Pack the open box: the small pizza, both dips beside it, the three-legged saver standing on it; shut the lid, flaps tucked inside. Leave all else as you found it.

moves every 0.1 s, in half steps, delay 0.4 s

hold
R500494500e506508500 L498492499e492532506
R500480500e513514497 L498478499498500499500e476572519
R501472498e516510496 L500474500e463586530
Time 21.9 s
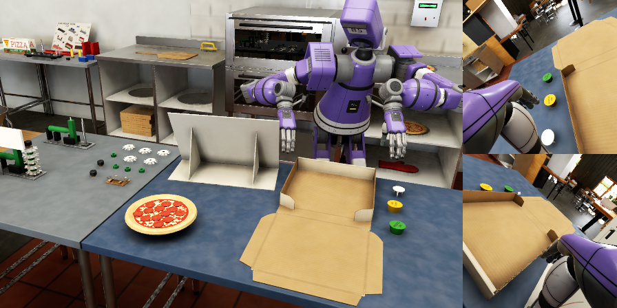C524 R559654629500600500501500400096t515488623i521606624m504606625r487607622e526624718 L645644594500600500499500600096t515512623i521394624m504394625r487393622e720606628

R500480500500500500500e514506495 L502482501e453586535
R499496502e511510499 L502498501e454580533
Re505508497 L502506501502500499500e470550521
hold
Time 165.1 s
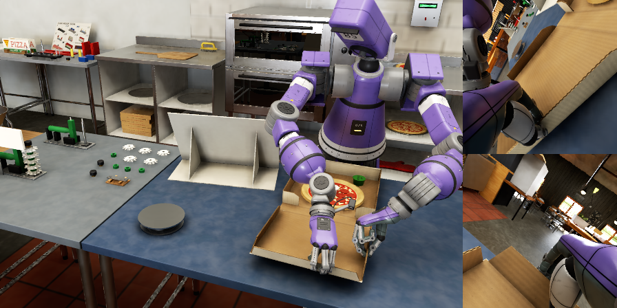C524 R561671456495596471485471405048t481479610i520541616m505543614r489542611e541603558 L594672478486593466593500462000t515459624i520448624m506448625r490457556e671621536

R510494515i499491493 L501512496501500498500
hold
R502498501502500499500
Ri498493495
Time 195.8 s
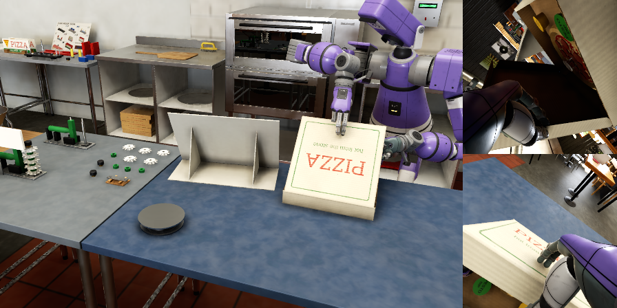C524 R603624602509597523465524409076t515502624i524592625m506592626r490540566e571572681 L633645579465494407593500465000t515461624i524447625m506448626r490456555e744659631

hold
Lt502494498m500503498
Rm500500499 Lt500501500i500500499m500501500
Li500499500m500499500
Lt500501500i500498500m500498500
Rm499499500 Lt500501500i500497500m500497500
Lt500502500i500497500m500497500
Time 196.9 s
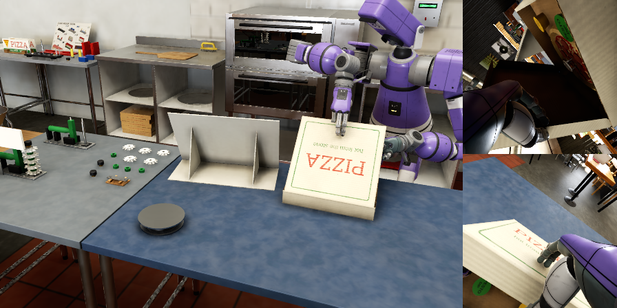C524 R603624602509597523466524409076t515502624i524592625m506592625r490540566e571572680 L633645579464495407593500464005t515464625i524444625m507445626r490457556e744659630

Lr500501509
hold
L502502509r500499505
L509506527
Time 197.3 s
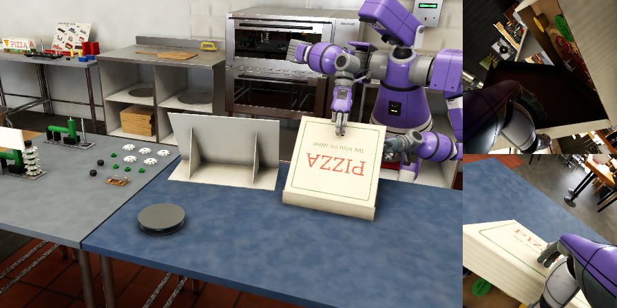C524 R603624602508597522465524409076t515502624i524592625m506592625r490540566e571572680 L633645579464495407593500464025t515473624i524433625m507433625r490459561e744659630

R501502502 L516510541r500499501
L517512546r500500496
L520512542
Rm501499500 L527510532r500500497
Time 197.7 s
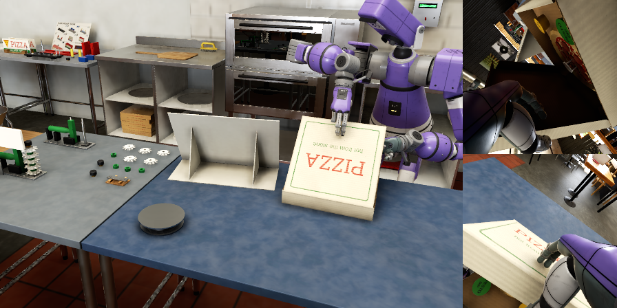C524 R603624602508597522465524409076t515502624i524592625m506592625r490540566e571572680 L633646580464495407593500464027t515474624i524433625m507432625r490460569e744659631

L537508516
L548504498r500500499
L553500487
Rm500500499 L553498479
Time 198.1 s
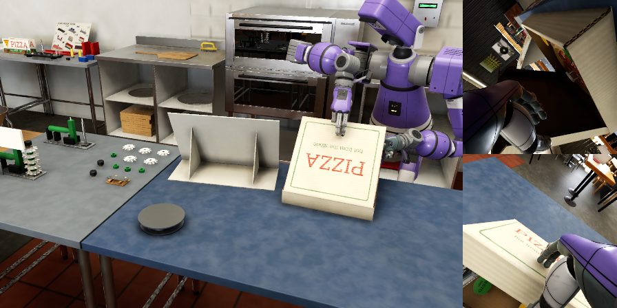C524 R603624602509597523466524409075t515502624i524592625m506592626r490540566e571572680 L637648589464495407593500464027t515474624i524433625m507432625r490460568e748660641

L551494462502500501500
L544492435504500499500
L531492436505500497500
Rm499500500 L513496468
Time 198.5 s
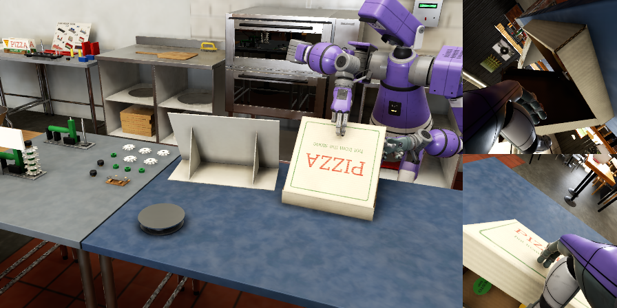C524 R603624602509597523466524409075t515502624i524592625m507591626r490540566e571572680 L647649590464495407593500464027t515474624i524433625m507432625r490460566e758656646

L502498492
Rm499500501
Rm500500501
R504514509498500501500
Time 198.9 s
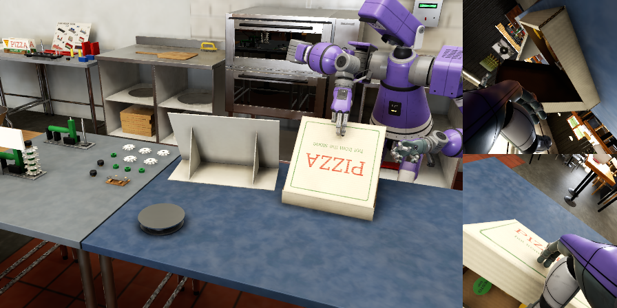C524 R603624602509597523465524409075t515502624i524592625m507591625r490540566e571572680 L657647578464498407593500464027t515474624i524433625m507432625r490460566e767649638

R510538525491502504500e490510522
R512554534486502505500
R511560536484502506500
R512564532484502506500
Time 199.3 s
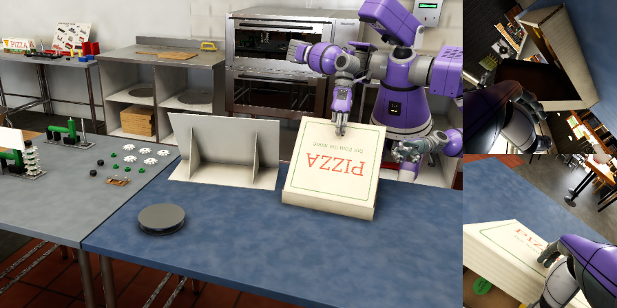C524 R603625602508597522465524409076t515502624i524592625m506592625r490540566e571572680 L657647578464498407593500464027t515474624i524433625m507432625r490460566e767649637

R512560526481500508500
R510560525480500507500
R508560523480500507500e492542521
R508546517484500506500e494532515
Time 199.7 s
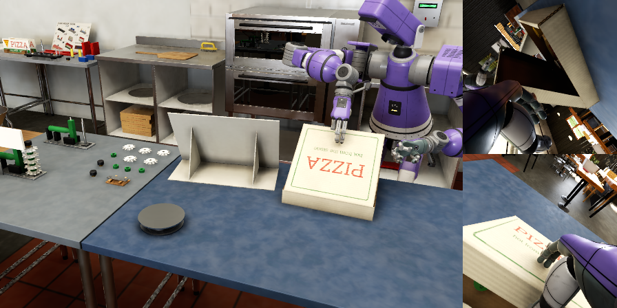C524 R605637609504599512463513408075t515502624i524592625m506592626r490540566e568576687 L657647578464498407593500464027t515474624i524433625m507432625r490460566e767648638

R504522507m500500499
hold
hold
Rm501499500
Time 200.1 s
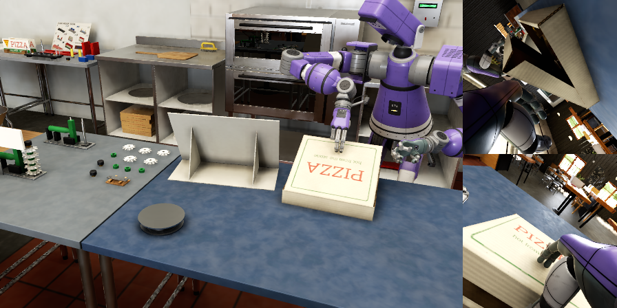C524 R607650614499600497463497407076t515502624i524592625m506592626r490540566e566585692 L657647578464498407593500464027t515474624i524433625m507432625r490460566e767648638

R500508500493500502500
R499520498483500508500
R499528498479500511500
R499532496477500508500
R499532498480500507500m499500501
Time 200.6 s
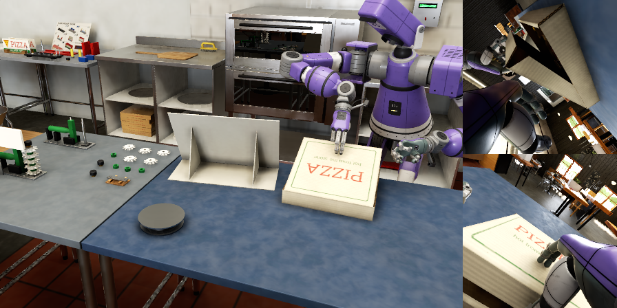C524 R607651614498600495463495407076t515502624i524592625m506592625r490540566e565587693 L657647578464498407593500464027t515474624i524433625m507432625r490460566e767648638

R500532500486500505500t501503500
R500524500491500504500m499501500e502518501
R501512498
Rt501504501
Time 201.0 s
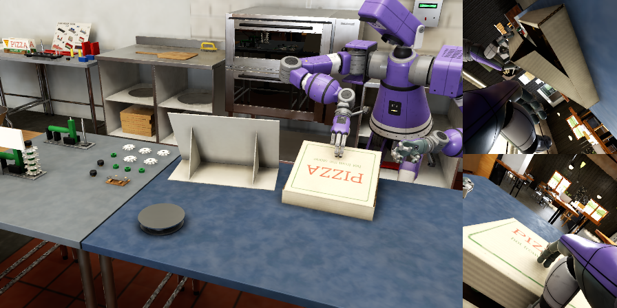C524 R607656613492598481464479409077t514500624i524592625m507591625r490540566e565595694 L657647578464498407593500464027t515474624i524433625m507432625r490460566e767648638

hold
Rt501504501
R500504500502500499500
R500508500504500499500t501504500
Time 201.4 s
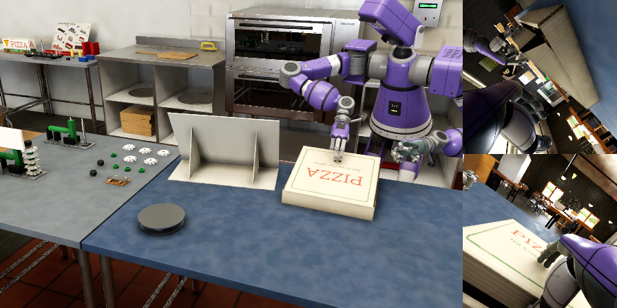C524 R607661613490596473465471411077t515500624i524592625m506592625r490540566e566600695 L657647578464498407593500464027t515474624i524433625m507432625r490460566e767649637

R500510500507500498500
R500512500507500498500
R500510500507500498500
R500512500516500494500
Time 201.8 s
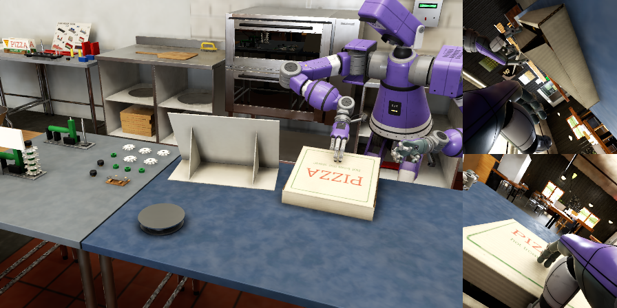C524 R607661613490596474465472411076t515501625i524592625m506592625r490540566e566599695 L657647578464498407593500464027t515474624i524433625m507432625r490460566e767649637

R499510498525500490500
R499506498530500487500m501499500
R499502498530500487500m501499501
R499504498526500488500e504470476
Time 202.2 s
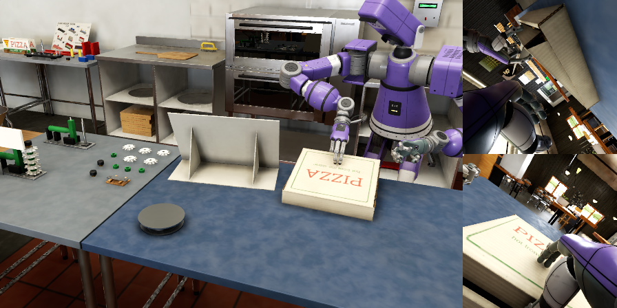C524 R607663613491597478464476410075t515502624i524592625m506592625r490540566e566599694 L657647578464498407593500464027t515474624i524433625m507432625r490460566e767649638

R499508498521500491500t500500501
R501510498516500494500t499498500
R500510500509500496500m499500500
R500510500m499500499
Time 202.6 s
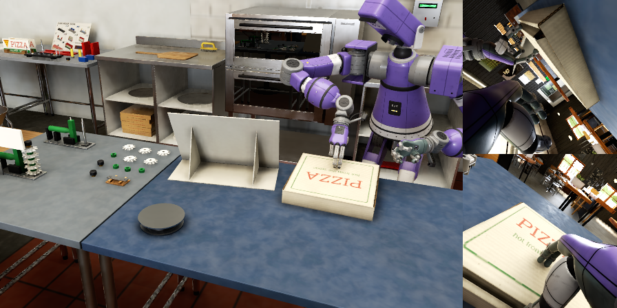C524 R607665614500600499463499407074t516503624i524592625m507592625r490540566e566595690 L657647578464498407593500464027t515474624i524433625m507432625r490460566e767649638

R501510502
R501510502
hold
R500500500i500499500
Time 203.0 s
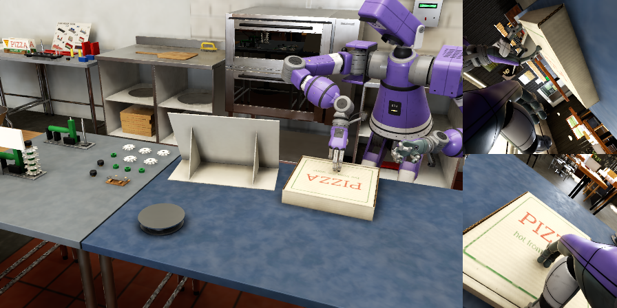C524 R607667614505599511464512408074t515503625i524592625m507592626r490540566e567592686 L657647578464498407593500464027t515474624i524433625m507432625r490460566e767648638

Rm500500501
hold
hold
hold
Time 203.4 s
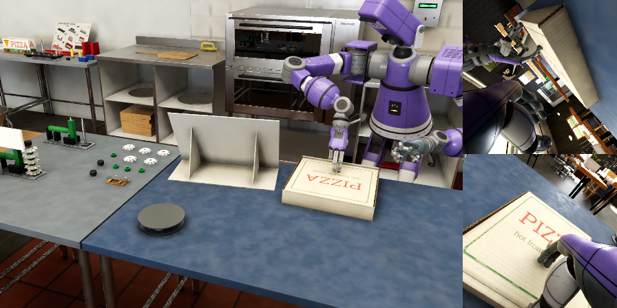C524 R607668614504599511464511408075t515502624i523592625m506592625r490540566e567593686 L657647578464498407593500464027t515474624i524433625m507432625r490460566e767648638

Rm501500500
R500500500
R499482502
R498462506
R496444509
R495434511
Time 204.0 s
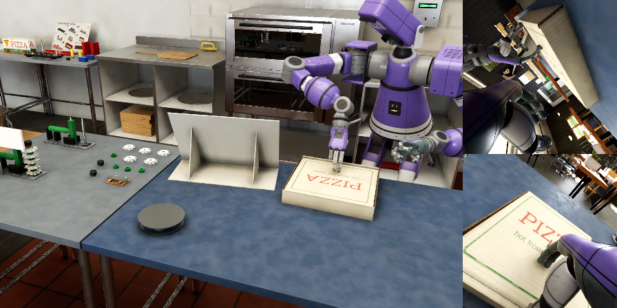C524 R607668614505599511464512408074t515502624i523592625m506592625r490540566e567592686 L657647578464498407593500464027t515474624i524433625m507432625r490460566e767648638

R494422515e496454524
R491418518e496450530
R491412520e497454534
R492416521e500458531
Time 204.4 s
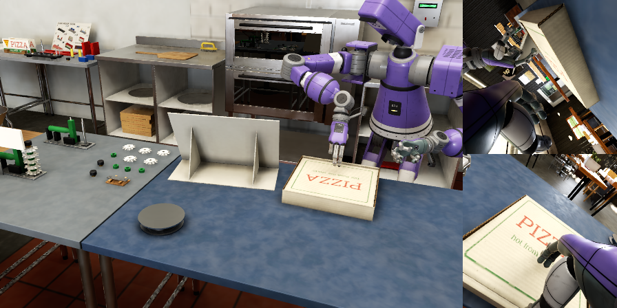C524 R607660615505599511464512408074t515502624i523591625m507592625r490540566e566589688 L657647578464498407593500464027t515474624i524433625m507432625r490460566e767648638

R496448514
R497480503
hold
hold
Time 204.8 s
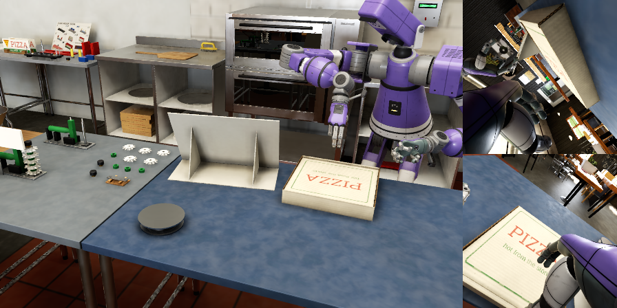C524 R605642619505599511464512408074t515502624i523591625m507592625r490540566e565579695 L657647578464498407593500464027t515474624i524433625m507432625r490460566e767648638

hold
hold
hold
hold
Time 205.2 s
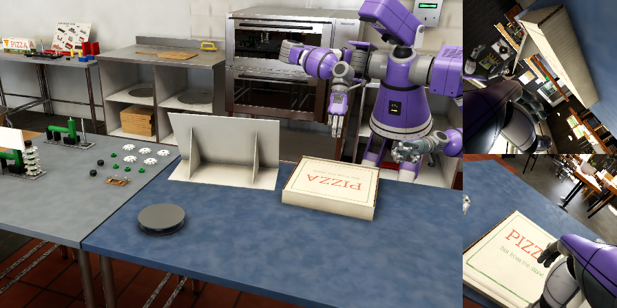C524 R605635620505599511464512408074t515502624i523591625m507592625r490540566e565575698 L657647578464498407593500464027t515474624i524433625m507432625r490460566e767648638

hold
hold
hold
hold
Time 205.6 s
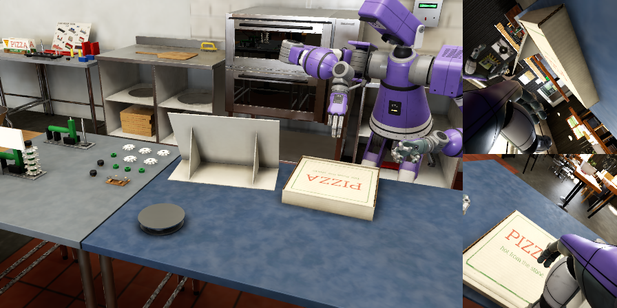C524 R605635620505599512464512408074t515502624i523591625m507592625r490540566e565575698 L657647578464498407593500464027t515474624i524433625m507432625r490460566e767648638

hold
hold
hold
